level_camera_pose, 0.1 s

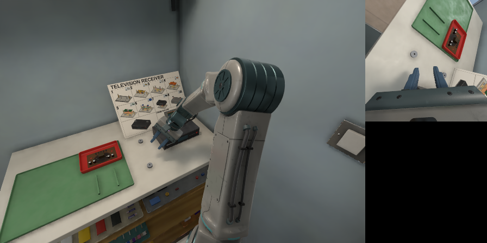R -115 524 523, -60 80 -6, -75 -53 40, 34. Base. Camera 1484, 0 61 79, 100 0 0
R471631381440580494425447540034 B500500500

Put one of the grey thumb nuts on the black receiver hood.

R467632376457590488414464536034
